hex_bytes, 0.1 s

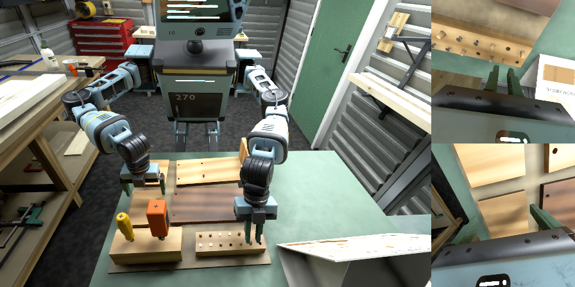R -221 600 460, 0 100 0, 100 0 9, 110. L 134 578 290, 2 92 -40, 100 0 7, 19. Base. Camera 1461, 3 63 78, 100 -4 0

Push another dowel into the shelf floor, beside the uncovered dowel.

8008008008008008000007F8803801800800800D35800800800
